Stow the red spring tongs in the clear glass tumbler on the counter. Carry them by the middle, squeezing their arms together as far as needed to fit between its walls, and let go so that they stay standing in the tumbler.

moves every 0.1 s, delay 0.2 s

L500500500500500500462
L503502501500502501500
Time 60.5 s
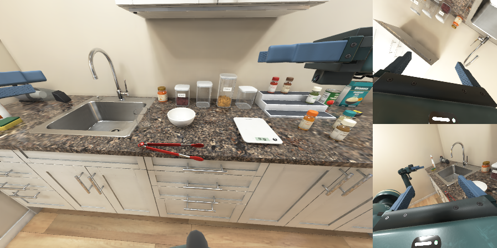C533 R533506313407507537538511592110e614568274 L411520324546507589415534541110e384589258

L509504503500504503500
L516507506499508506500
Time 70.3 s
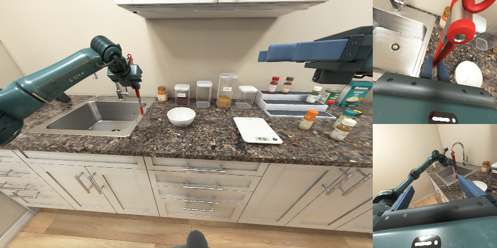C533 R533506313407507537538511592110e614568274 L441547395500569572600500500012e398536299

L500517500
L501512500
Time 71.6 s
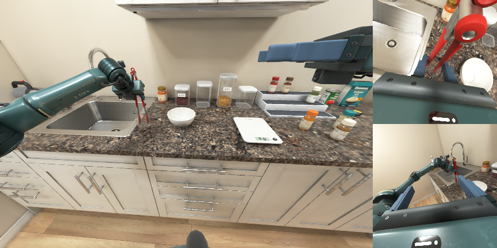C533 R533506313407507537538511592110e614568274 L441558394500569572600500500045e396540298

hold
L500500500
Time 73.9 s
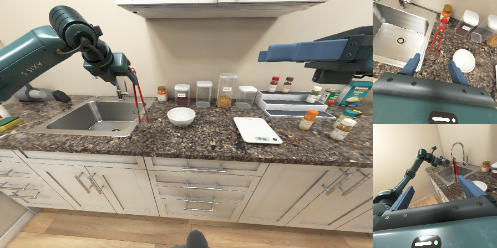C533 R533505313407507537538511592110e614568275 L441533371500569572600500500070e388531291

hold
hold
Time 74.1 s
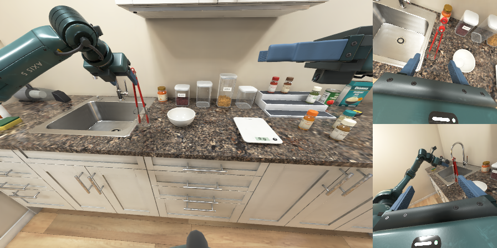C533 R533505313407507537538511592110e614568274 L441533371500569572600500500070e388531291

done
